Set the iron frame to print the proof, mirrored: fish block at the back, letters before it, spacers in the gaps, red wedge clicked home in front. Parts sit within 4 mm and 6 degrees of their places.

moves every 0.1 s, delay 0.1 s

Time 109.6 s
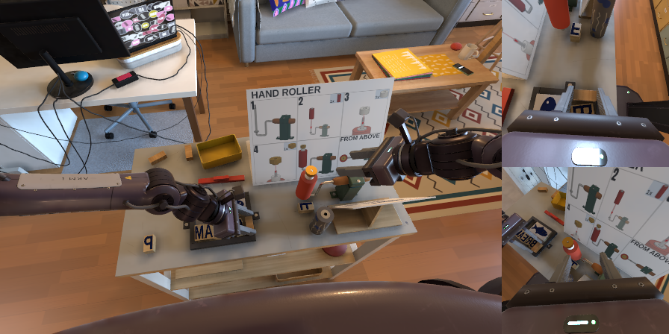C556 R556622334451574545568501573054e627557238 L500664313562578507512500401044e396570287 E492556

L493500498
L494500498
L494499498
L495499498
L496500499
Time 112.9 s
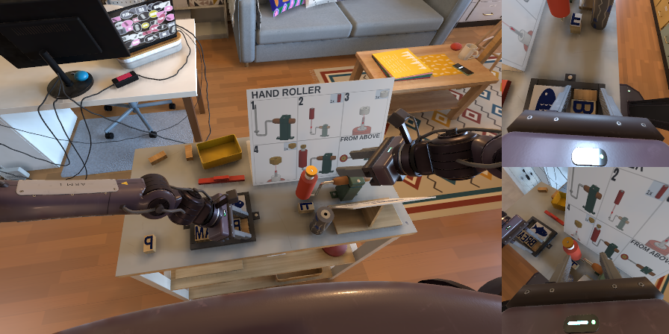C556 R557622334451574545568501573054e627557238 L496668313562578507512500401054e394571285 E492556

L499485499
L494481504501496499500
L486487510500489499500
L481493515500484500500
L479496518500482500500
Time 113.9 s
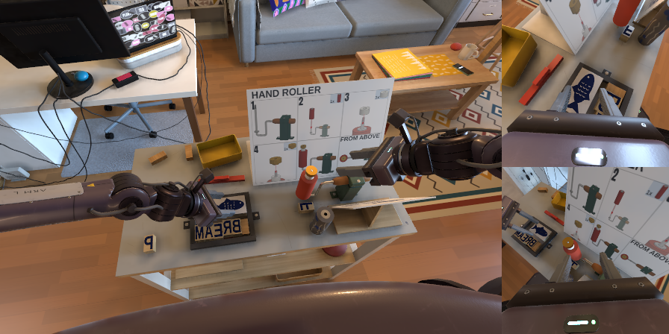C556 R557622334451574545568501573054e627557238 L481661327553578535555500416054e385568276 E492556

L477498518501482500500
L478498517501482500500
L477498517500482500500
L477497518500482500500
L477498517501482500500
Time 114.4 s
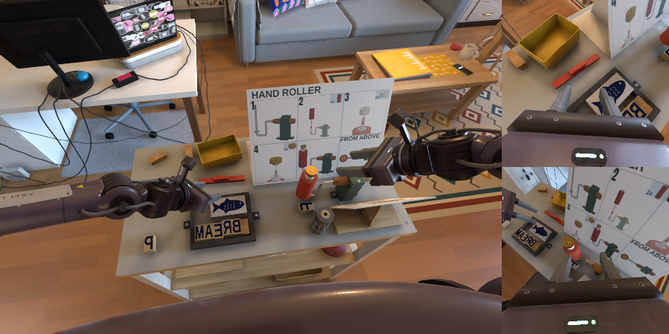C556 R557622334451574545568501573054e627557238 L469660338538577551580500440054e382569273 E492556

L477498517501482500500
L476498517500482500500
L476497517500482500500
L477498516501483500500
L477497516501482500500
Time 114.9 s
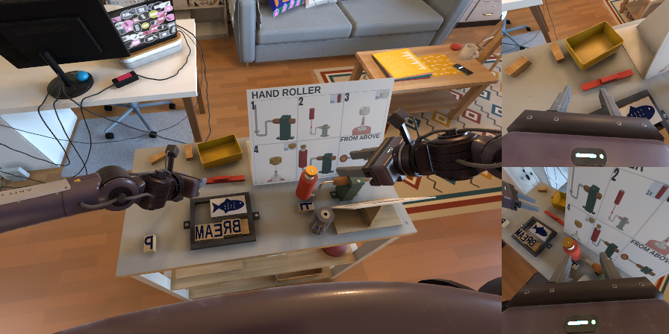C556 R557622334451574545568501573054e627557238 L456659349518577561596500472054e382570272 E492556

L477498516500482500500e505500508
L477497516500482500500e506501509
L476497516501482501500
L476498515500482500500
L477498515500482500500
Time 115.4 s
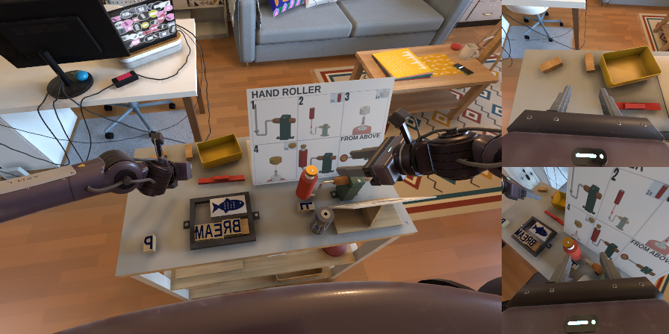C556 R557622334451574545568501573054e627557238 L443657358496576564600500506054e384571274 E492556

L476498515501482501500
L477498515500482500500
L477497514500482500500
L476497514501482501500
L477500514500483500500
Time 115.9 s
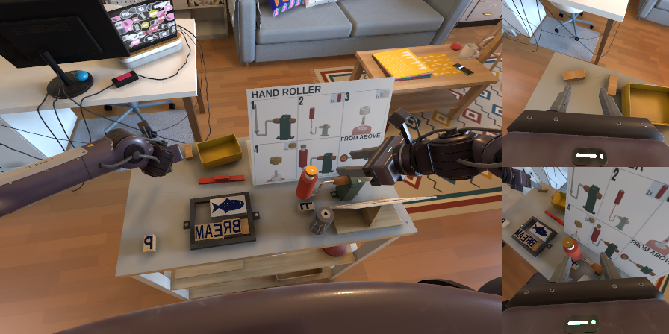C556 R557622334451574545568501573054e627557238 L431656367474576559592500540054e390576278 E492556

L478503514500484500500
L482507512500488501500
L488510508500494500500
L493508504501497500500
L497504500
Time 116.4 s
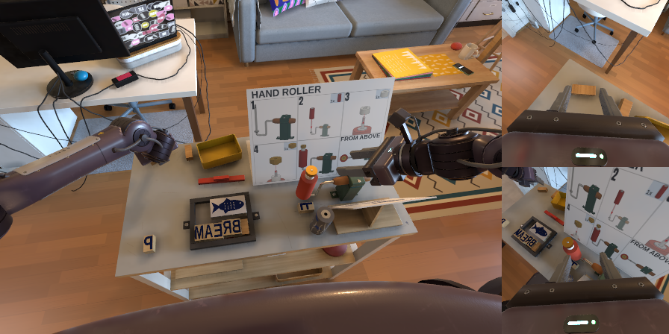C556 R557622334451574545568501573054e627557237 L421660374462576552581500559054e397580283 E492556

hold
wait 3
L499499499500500500516
hold
hold
hold
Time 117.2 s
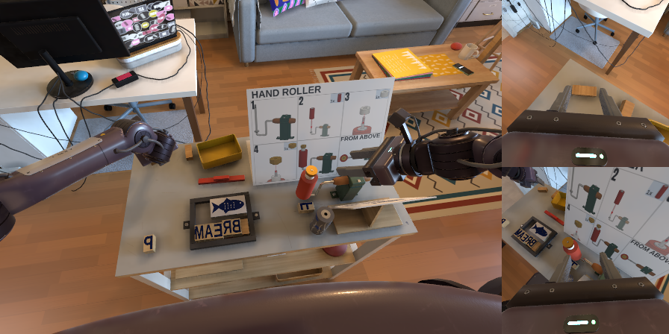C556 R557622334451574545568501573054e627557238 L421661375461576552580500560054e397580283 E492556

hold
hold
L498503501
L496508503500501500500
L495512504
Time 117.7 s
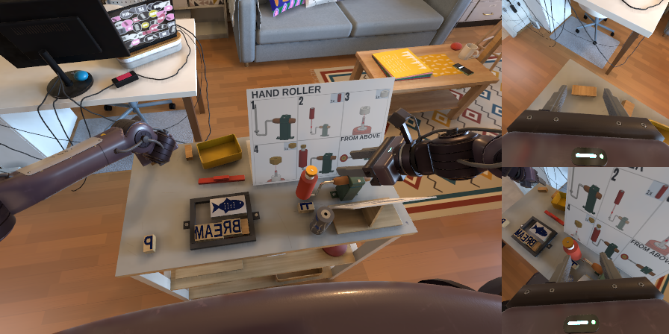C556 R557622334451574545568501573054e627557238 L421661375461576552580500560070e398580284 E492556

L496513504
L496512503500501499500
L496509502
L498505501
L499502499
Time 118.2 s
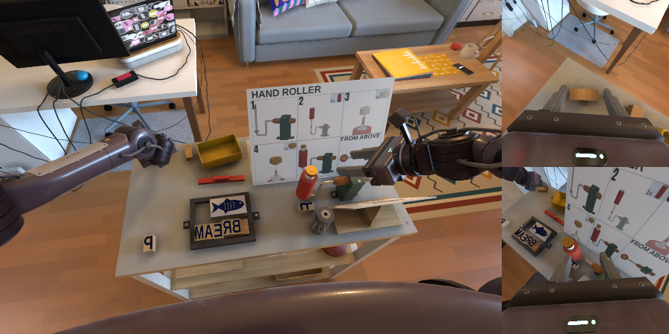C556 R557622334451574545568501573054e627557237 L419668378462576553581500558070e400581284 E492556

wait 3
L499499499500500500460
L499499499500500500460
L500499499501500500460
hold
hold
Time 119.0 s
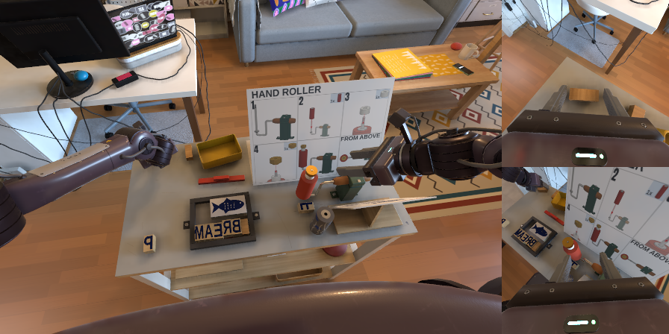C556 R557622334451574545568501573054e627557237 L419669378462576553581500558067e400582284 E492556

L499500499500500500460
L499500499500500500490
L499500499500500500490
L501495497500500500490
L503486493500501500500
L507482490500505500500
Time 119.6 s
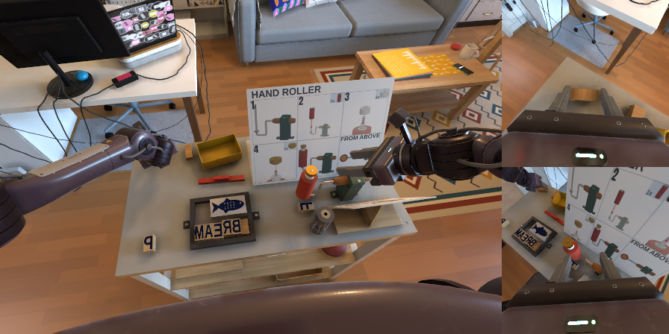C556 R557622334451574545568501573054e627557238 L419668377462576553581500558057e400581284 E492556

L511485487500511500500
L513490486500515500500
L514495486500517500500
L514497487500518500500
L514497487500518499500
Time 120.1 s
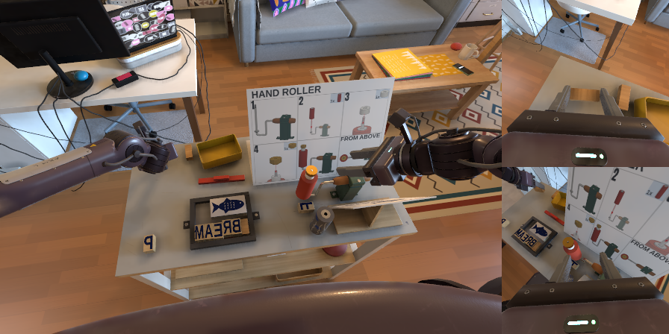C556 R557622334451574545568501573054e627557238 L426661371474576560592500539057e391576279 E492556

L514497486500518499500
L514497486500518500500
L514497485500517500500
L515497485500517500500
L515498486500518500500e492490493
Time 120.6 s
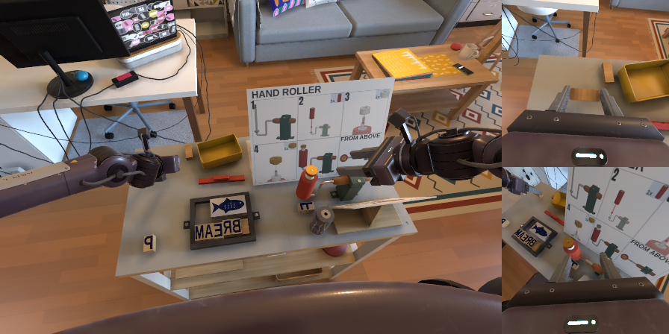C556 R557622334451574545568501573054e627557238 L434660364496576565600500506057e383571273 E492556

L514497486500518499500
L514497485500518499500
L514497485500518500500
L514497485500518500500
L515497485500518500500
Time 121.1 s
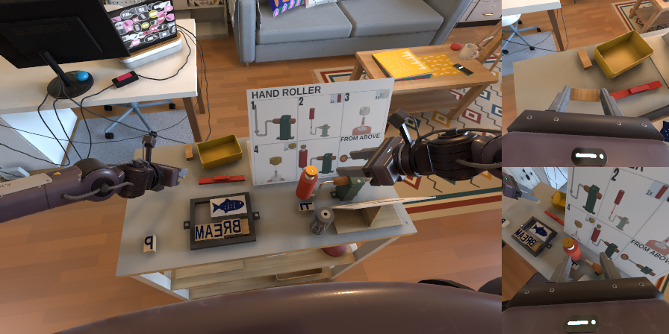C556 R557622334451574545568501573054e627557238 L442659356518576562596500471057e379567269 E492556

L514497484500517500500
L514497484500517499500
L514497484500518499500
L514497483500518500500
L514497483500518500500
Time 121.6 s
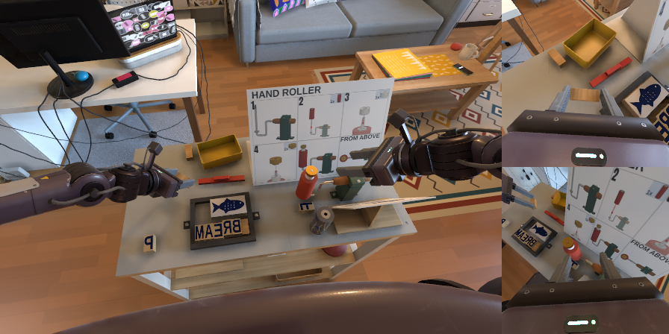C556 R557622334451574545568501573054e627557238 L450658348539576552581500441057e377564266 E492556

L513497484500518500500
L513497484500517500500e502493506
L514497483500517500500
L513497483500518500500
L513498483500518500500
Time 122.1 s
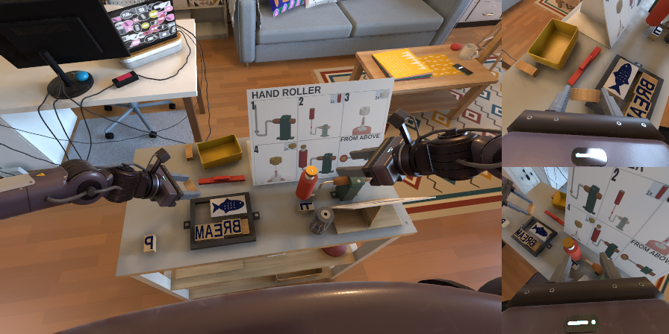C556 R557622334451574545568501573054e627557238 L458656339554576537556500417057e377561267 E492556

L513497483500518500500
L512497483499518500500
L512499484500517500500
L511503484500515500500
L508507487500512500500
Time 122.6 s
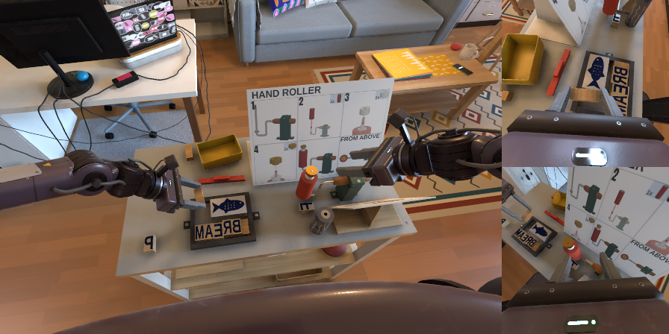C556 R557622334451574545568501573054e627557238 L465656330563576516524500403057e379559271 E492556

L504511493500507500500
L502511496
L500506498
L499501499500500500500
hold
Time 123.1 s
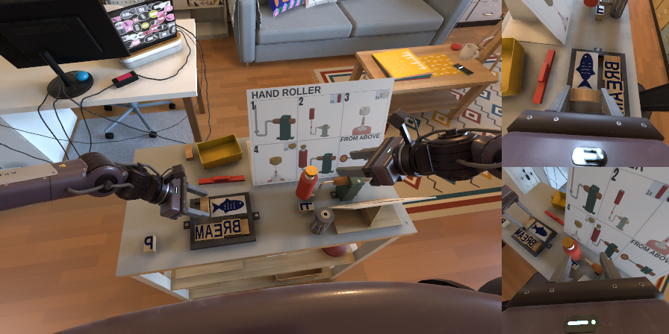C556 R557622334451574545568501573054e627557238 L467660326564576508513500401057e381561275 E492556

hold
L500504499
L501509499
L501513499
L500513500
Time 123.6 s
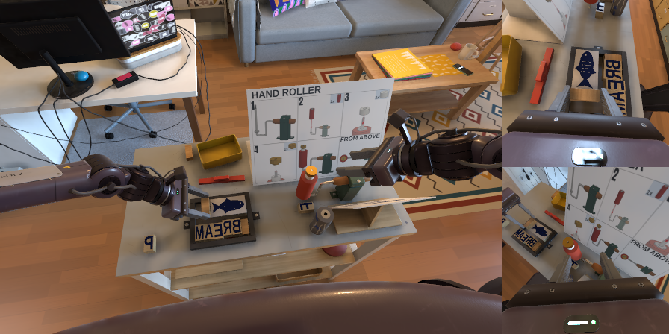C556 R557622334451574545568501573054e627557238 L468663326564576508513500401057e382562275 E492556

L500510499
L500506499
L501503499
L502501499
hold
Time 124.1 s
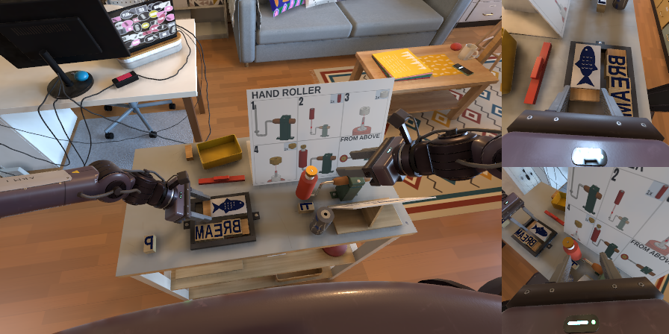C556 R557622334451574545568501573054e627557238 L468668326564576508513500401057e384565277 E492556

L501500499
hold
hold
L501500499500500500510
hold
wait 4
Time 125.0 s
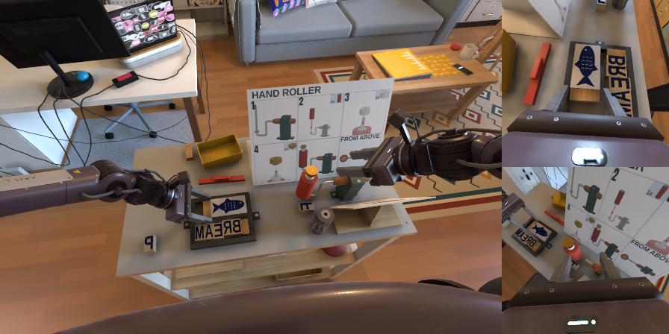C556 R557622334451574545568501573054e627557238 L469668326564576508512500401067e384565277 E492556

L500495500
L499486499
L495482507
L488485521500499500500
L482489534500497501500
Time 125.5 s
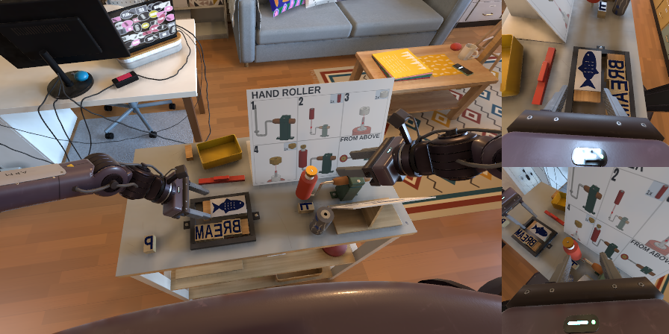C556 R557622334451574546568501573054e627557238 L467662329564576508513500401067e383563277 E492556

L479493540500497501500
L478495541500497501500
L478495541500496501500
L479494541500496501500
L478495541500497502500
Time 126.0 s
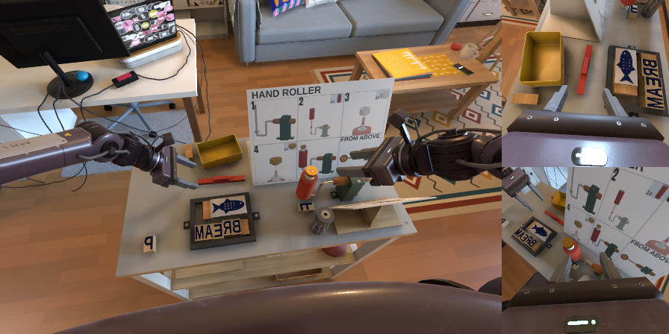C556 R557622334451574545568501573054e627557238 L456659352562577512519500402067e388561282 E492556

L478495541500497502500
L479495541500496502500
L481498539500496501500
L484503535500497501500
L490506526
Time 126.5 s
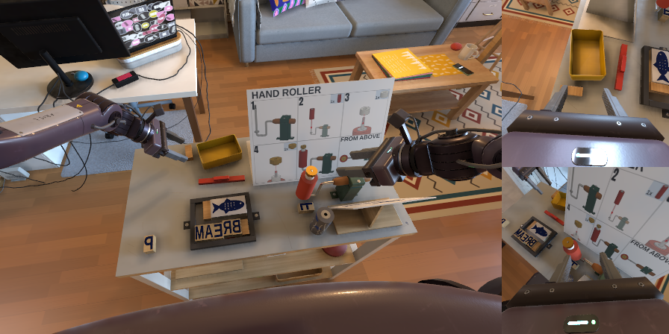C556 R557622334451574545568501573054e627557237 L445658375559579515525499403067e402563293 E492556

L497508514501499501500
L501508504
hold
L499500499
hold
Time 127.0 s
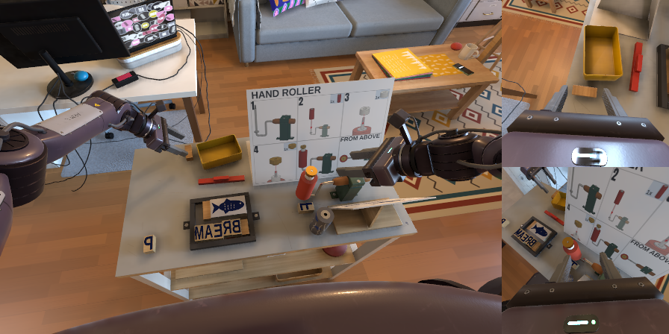C556 R557622334451574545568501573054e627557237 L444661381558580516526500404067e413569297 E492556

hold
hold
hold
L499498497
L499498496
hold
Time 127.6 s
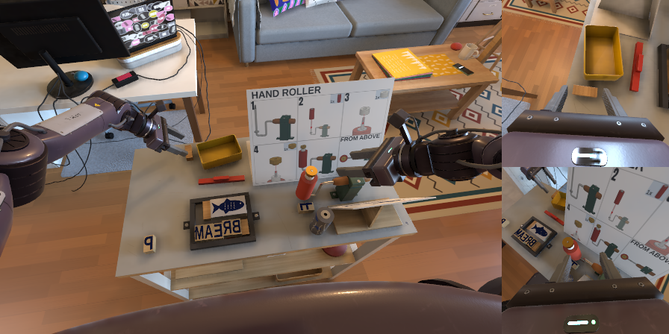C556 R557622334451574545568501573054e627557237 L444661381558580516527500404067e414569297 E492556

hold
hold
L502505498500500500504
L504511499
L506513499
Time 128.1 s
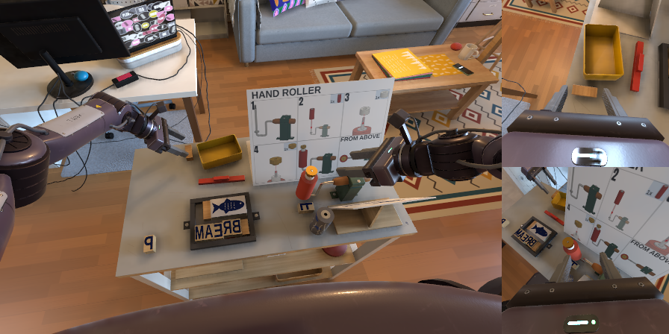C556 R557622334451574545568501573054e627557237 L445663381558580516526500404067e414569297 E492556

L505513499
L504511499
L503507498
L501502498
hold
